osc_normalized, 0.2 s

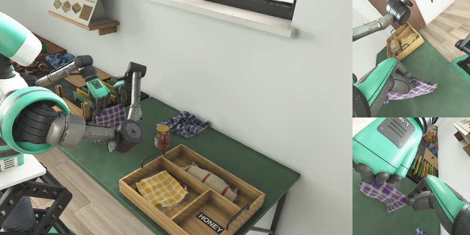R 515 22 174, 0 -1 -100, 4 100 -1, 0, tips 16 37 125, 18 51 125, 6 45 63, -10 43 56, -22 42 51. L 393 23 175, -1 0 -100, 0 100 0, 0, tips 16 -38 125, 18 -52 126, 6 -45 63, -10 -43 56, -22 -42 51. Base. Camera -244 -1034 888, 62 58 -52, 70 -71 5

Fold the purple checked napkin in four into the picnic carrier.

[-0.035, 0.001, 0.144, 0.000, 0.000, 0.000, 1.00, 0.000, 0.000, 0.000, 0.000, 0.000, 0.000, 0.000, 0.000, 0.000, 0.000, 0.000, 0.000, 0.000, 0.000, 0.000, -0.040, 0.004, 0.143, 0.000, 0.000, 0.000, 1.00, 0.000, 0.000, 0.000, 0.000, 0.000, 0.000, 0.000, 0.000, 0.000, 0.000, 0.000, 0.000, 0.000, 0.000, 0.000, 0.000, 0.000, 0.000]
